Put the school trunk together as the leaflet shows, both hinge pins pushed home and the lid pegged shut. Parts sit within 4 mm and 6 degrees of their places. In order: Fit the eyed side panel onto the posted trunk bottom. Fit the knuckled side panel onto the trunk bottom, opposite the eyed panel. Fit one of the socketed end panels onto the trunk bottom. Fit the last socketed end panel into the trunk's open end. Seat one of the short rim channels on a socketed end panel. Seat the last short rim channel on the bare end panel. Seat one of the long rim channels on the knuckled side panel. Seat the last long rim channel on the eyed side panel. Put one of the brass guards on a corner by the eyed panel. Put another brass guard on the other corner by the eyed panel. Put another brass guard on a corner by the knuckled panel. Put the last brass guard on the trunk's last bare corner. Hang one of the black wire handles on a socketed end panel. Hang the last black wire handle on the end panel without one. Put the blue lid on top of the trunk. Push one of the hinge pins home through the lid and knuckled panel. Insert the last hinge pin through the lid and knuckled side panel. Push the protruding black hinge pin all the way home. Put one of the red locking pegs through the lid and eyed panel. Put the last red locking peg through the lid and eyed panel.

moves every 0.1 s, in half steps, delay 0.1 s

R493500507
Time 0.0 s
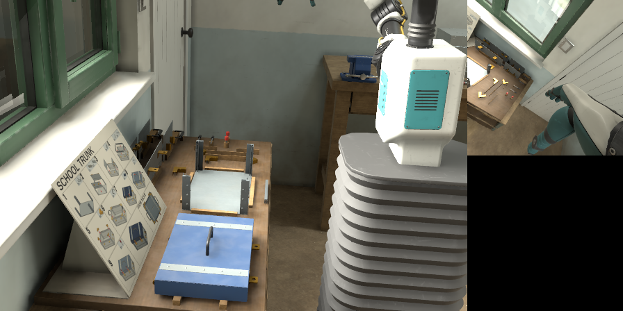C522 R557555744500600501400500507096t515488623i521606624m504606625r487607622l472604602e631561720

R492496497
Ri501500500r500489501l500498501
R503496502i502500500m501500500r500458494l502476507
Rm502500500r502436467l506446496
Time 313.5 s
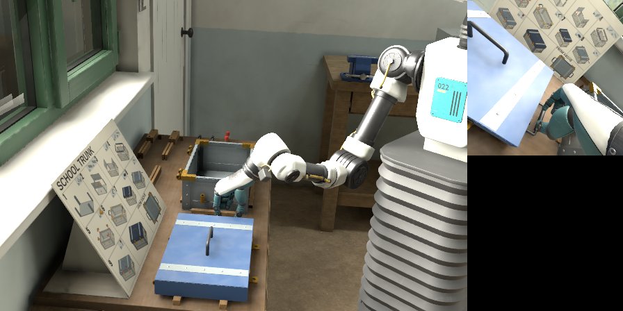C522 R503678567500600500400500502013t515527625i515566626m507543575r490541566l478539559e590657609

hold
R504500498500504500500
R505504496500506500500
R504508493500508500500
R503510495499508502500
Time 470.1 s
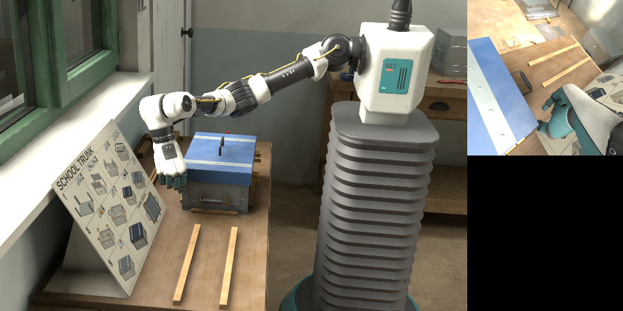C522 R468663583502593538540534415012t515528624i515566626m507544574r490540566l478538559e509616642

R501490491
R501490491
R501488491
R503490492
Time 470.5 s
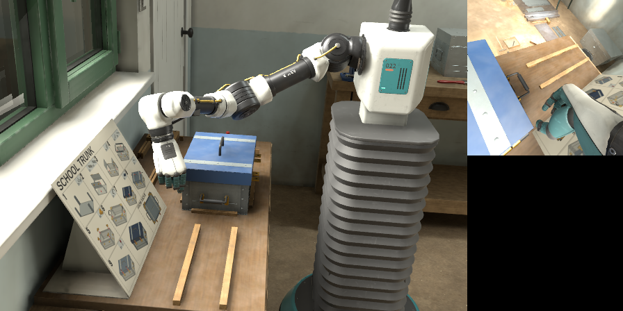C522 R467662581502592538540534415012t515528624i515566626m507544574r490540566l478538559e511616637

R503490492
R503492495
R504492498
hold
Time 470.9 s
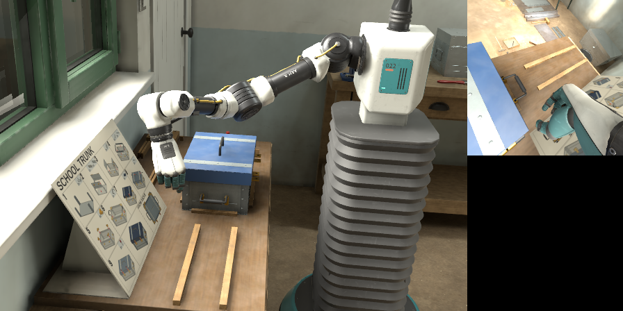C522 R467661579502593538540534415012t515528624i515566626m507544574r490540566l478538559e512616635

R503494502
hold
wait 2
R503494492496510502500t500498500i500501500
R502490482494522506500
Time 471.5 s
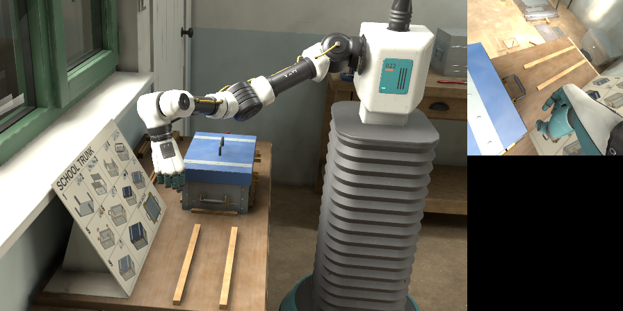C522 R467660579502592538540534415012t515528624i515566626m507544574r490540566l478538559e512616634

R501488472491532506500
R498486468490536508500i500501500
R500486467489538507500
R500486467489540507500
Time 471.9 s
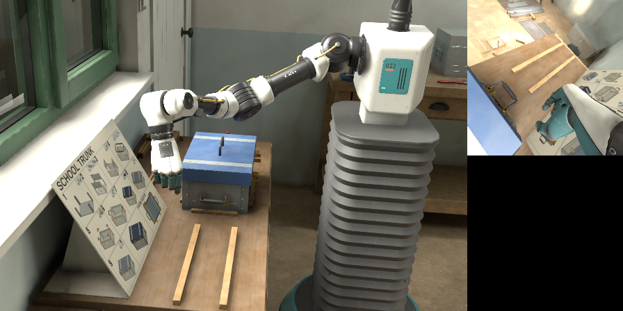C522 R467659574505594533523531408014t515526624i515566626m507544574r490540566l478538559e511617636

R500488469489540507500
R498488468489540507500
R498490473488536504500
R499492478489530503500
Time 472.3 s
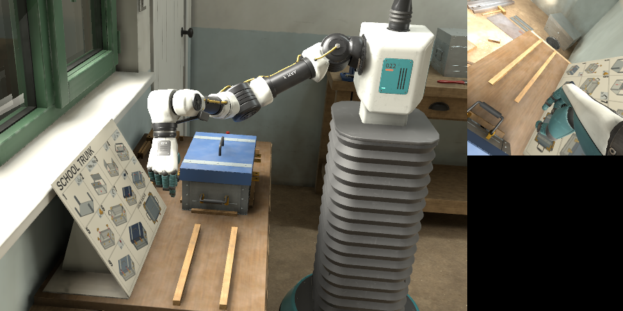C522 R466658567508597525496525403014t515526624i515567626m507544574r490540566l478538559e511618640

R501492484492524502500
R500492488494518501500
R501494494497510501500
R503496499499504502500
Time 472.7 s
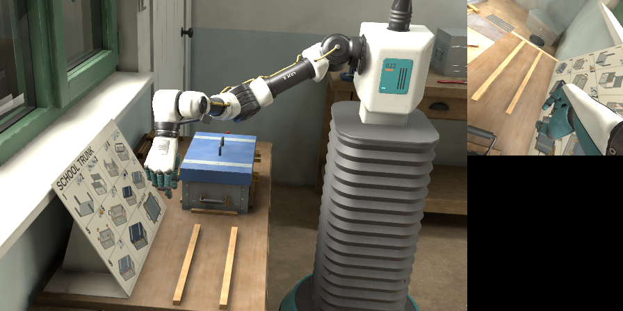C522 R466657562511598517479519404014t515526624i515567626m507544574r490540566l478538559e511619641

hold
R502496504
hold
hold
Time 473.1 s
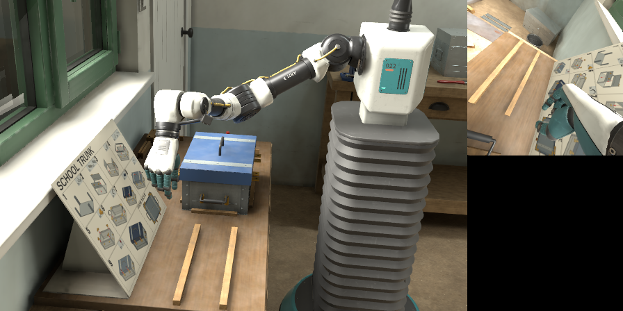C522 R466657562510598517478519404014t515526624i515567626m507544574r490540566l478538559e511620641

hold
R502496501
hold
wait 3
B498501495
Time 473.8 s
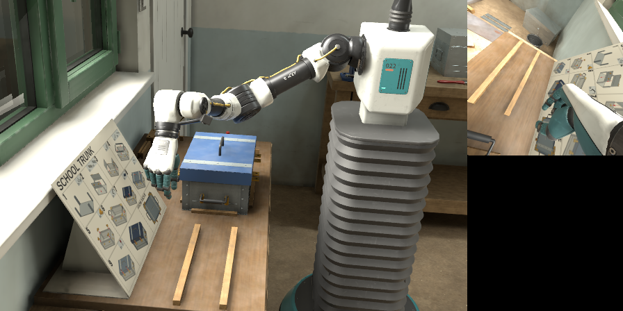C522 R465657562510598517478519404014t515526624i515567626m507544574r490540566l478538559e511620641

B495503485
B491505473
B488507463
R503494507 B485509453
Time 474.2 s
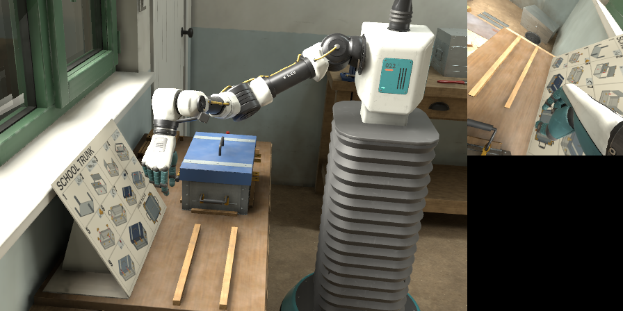C522 R463657570511598517474519405014t515526624i515567626m507544574r490540566l478538559e511619648

B482511443
B479512435
B477514428
B475515423
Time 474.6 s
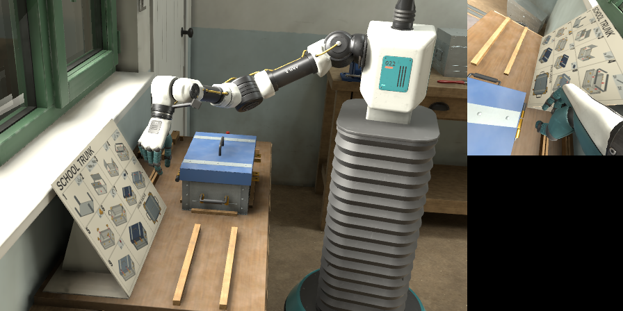C522 R455657604513598515459519411014t515526624i515567626m507544574r490540566l478538559e516619673

B474516420
B474517418
B475517418
B475516419
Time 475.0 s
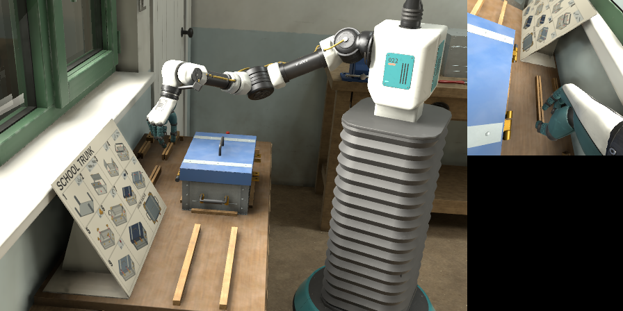C522 R454657655516598511440519422014t515526624i515567626m507544574r490540566l478538559e529619708

B475515423
B476514426
B479513433
B481512440
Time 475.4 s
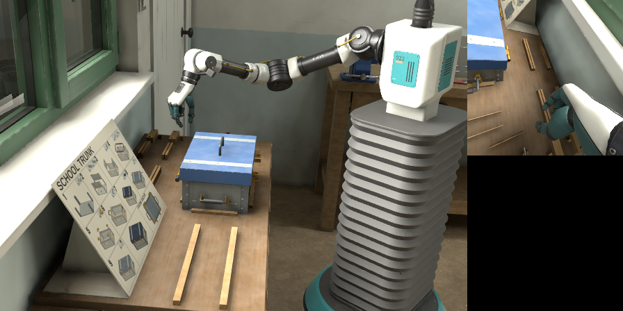C522 R465657704518598507424519438014t515526624i515567626m507544574r490540566l478538559e549620738

B484510450
B487508459
B490505470
B493503481
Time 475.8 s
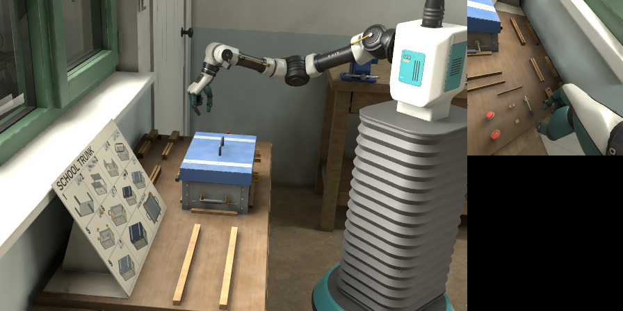C522 R479657737519598504415519451014t515526624i515567626m507544574r490540566l478538559e569619758

B497501492
hold
hold
hold
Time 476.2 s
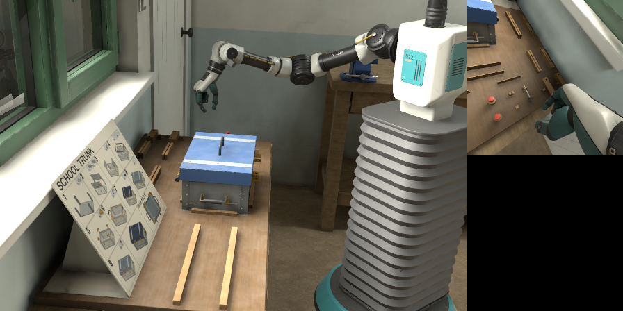C522 R481657742519598503413519454014t515526624i515567626m507544574r490540566l478538559e571620760

hold
hold
R500502496498510503500
R496510488494520506500
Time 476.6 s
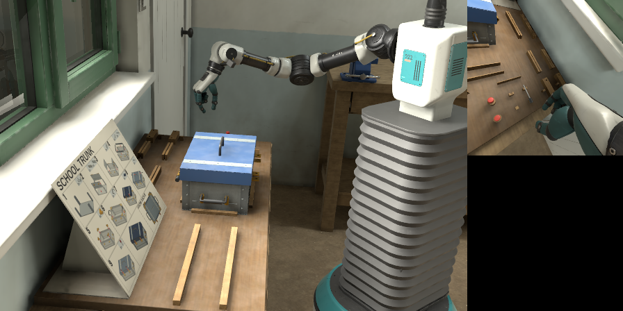C522 R481657742519598504414519453014t515526624i515567626m507544574r490540566l478538559e571620760

R492516483490530508500
R491518480489536510500
R491520480488538511500
R492522479486538510500
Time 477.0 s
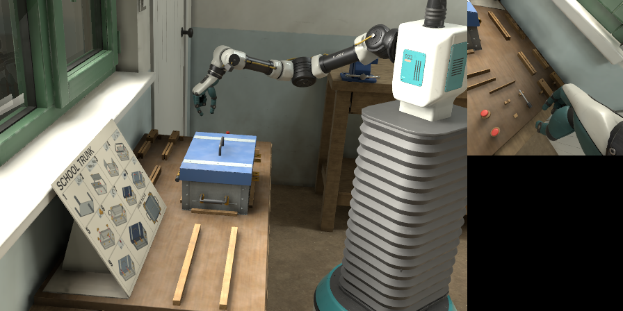C522 R479661738514599494405512471014t515526624i515567626m507544574r490540566l478538559e574623762

R493522481485536509500
R494522482485536509500
R495518485485532509500
R497516486486528508500
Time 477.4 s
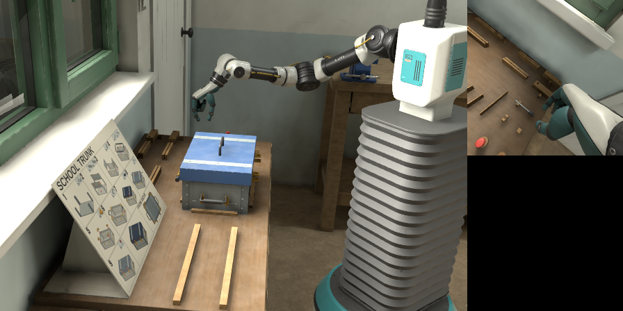C522 R477665735506598483400505492014t515526624i515567626m507544574r490540566l478538559e577627762

R497510489489520507500
R500506493492514505500
R500502496495508504500
hold
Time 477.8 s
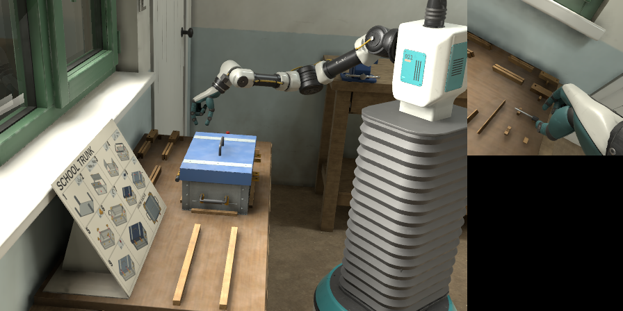C522 R475668733499597475400500506014t515526624i515567626m507544574r490540566l478538559e579630762

hold
hold
hold
R500516500
R499534502500502500500
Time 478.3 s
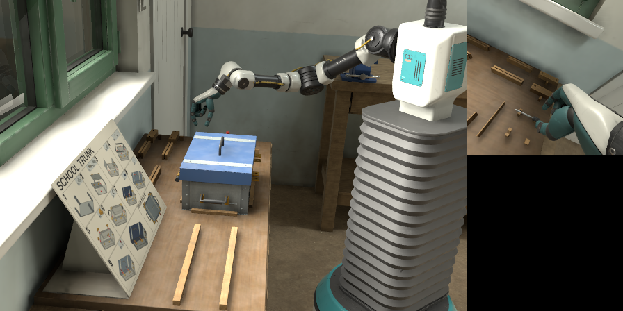C522 R475669732498597474400500508014t515526624i515567626m507544574r490540566l478538559e580630762

R500550500
R500548500
R501540498
R501528498
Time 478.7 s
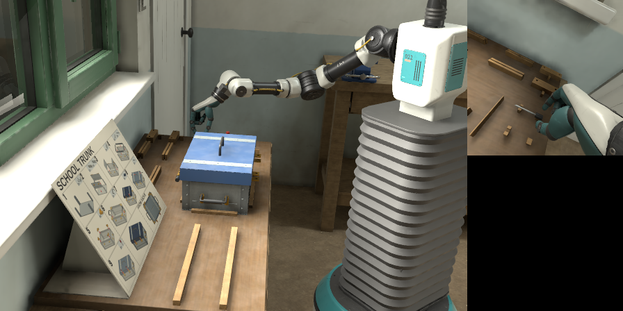C522 R474679732498597474400500509014t515526624i515567626m507544574r490540566l478538559e580635757

R503512499
hold
hold
R503496499
hold
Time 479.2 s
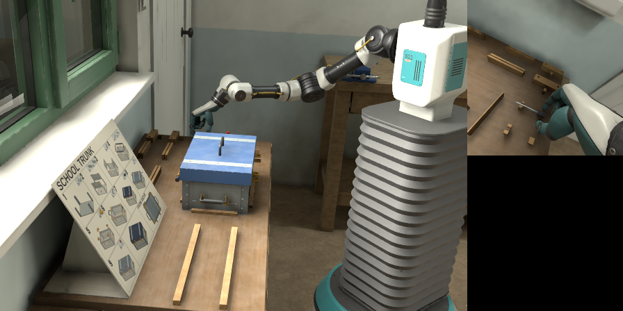C522 R474681732498597474400500509014t515526624i515567626m507544574r490540566l478538559e581635756

Rt500505500i500494500
hold
Rt499505500i500494500
Rt500505500i501494500
Rt500504500i501494500
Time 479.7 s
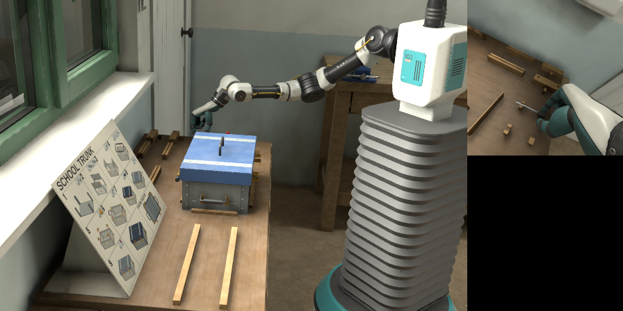C522 R474681732498597474400500509006t515531624i515561626m507544574r490540566l478538559e581635756

Rt500505500i501494500
Rt500501499i500497499
Rt500507498i501492497m500500499r500500499l501501500
Rt501513495i502486494m500500497r500500497l501501498
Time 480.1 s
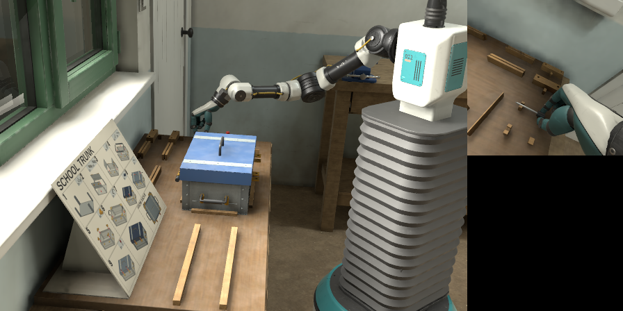C522 R474681732498597474400500509002t515533624i516557626m507544574r490540566l478539559e580635756

Rt502518494i503483493
Rm500500497r500500497l501500497
Rm500500497r500500497
Rm500500497l501500498
Rm500500497r500500497l500500498
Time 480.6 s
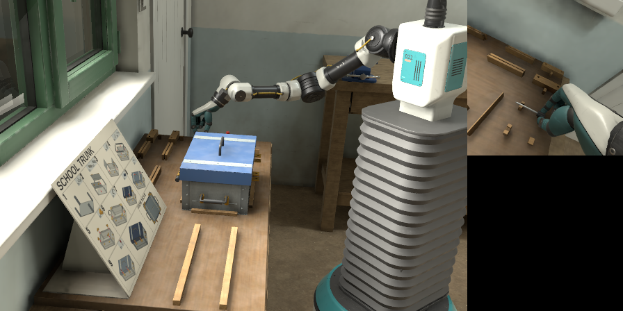C522 R474681732498597474400500509000t515535624i516556625m507544569r490540562l479539556e581635756

hold
Rt500508499m500500497r500498498l501499499
Rt500512497
Rr500498499
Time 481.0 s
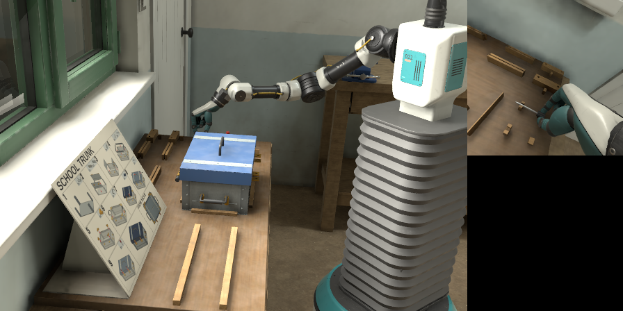C522 R474681732498597474400500509001t515533625i516555625m507544566r490539560l479539554e581635756

Rt501515496i503486495
hold
hold
Rt500513497i501485494
